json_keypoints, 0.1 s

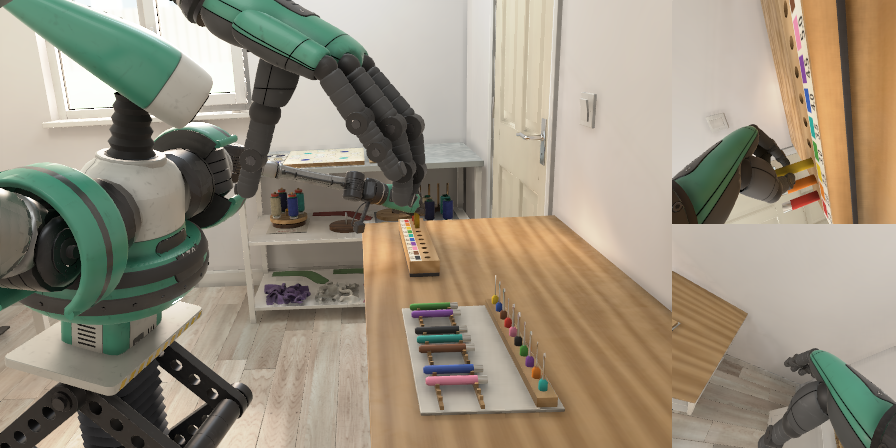R 482 -387 434, 0 0 -100, 100 0 0, 96, tips 15 -12 123, 21 106 124, 4 106 125, -13 107 122, -28 104 102. L 386 790 87, 19 85 -49, -98 20 -3, 2, tips 15 -35 124, 16 -59 125, 7 -45 63, -10 -43 56, -22 -41 51. Base. Camera 600 -780 522, -26 92 -28, 97 26 -5
{"right": {"points": [481.9, -387.2, 554.4, 423.9, -387.3, 434.4, 539.9, -387.2, 434.5], "thumb": [14.9, -12.0, 123.1], "index": [21.1, 105.6, 124.2], "middle": [3.9, 106.3, 125.3], "ring": [-12.6, 106.7, 121.6], "little": [-28.2, 104.4, 102.2]}, "left": {"points": [362.7, 688.2, 145.2, 375.0, 792.6, 86.2, 396.7, 788.0, 86.9], "thumb": [15.0, -34.8, 124.0], "index": [15.6, -59.1, 125.4], "middle": [6.7, -44.9, 62.8], "ring": [-10.1, -42.8, 56.0], "little": [-21.7, -41.5, 50.7]}, "base": [0.0, 0.0, 0.000]}

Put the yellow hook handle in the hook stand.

{"right": {"points": [481.9, -387.4, 554.4, 424.0, -387.5, 434.4, 540.0, -387.3, 434.4]}, "left": {"points": [362.8, 688.3, 130.9, 376.4, 792.4, 71.9, 395.9, 788.3, 72.5], "thumb": [16.0, -42.6, 121.7], "index": [16.7, -51.1, 123.0], "middle": [6.6, -44.4, 63.0], "ring": [-10.3, -42.1, 56.3], "little": [-21.3, -41.5, 50.6]}, "base": [-0.1, 0.0, 0.000]}
